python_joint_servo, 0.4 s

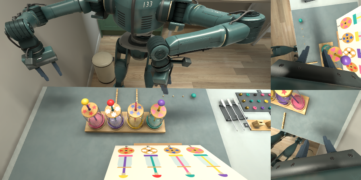R joints 77 58 -60 100 87 -99 -5, 482 -288 234, 12 13 -98, 71 -70 0, 48. L joints 113 40 -106 110 -82 102 -32, 417 222 239, -1 35 -94, 99 -12 -6, 44. Torso joints 416. Base. Camera 770 156 726, -52 -11 -84, -24 97 2
right.servo_j([1.342, 1.010, -1.049, 1.754, 1.527, -1.735, -0.084])
right.gripper.move(0.048)
left.servo_j([1.975, 0.701, -1.856, 1.917, -1.426, 1.788, -0.556])
left.gripper.move(0.044)
torso.move(0.416)
base.move(0.000, 0.000, 0.000)

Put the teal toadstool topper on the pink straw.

right.servo_j([1.342, 1.010, -1.050, 1.754, 1.525, -1.735, -0.083])
left.servo_j([1.988, 0.953, -1.983, 2.106, -1.495, 1.825, -0.351])
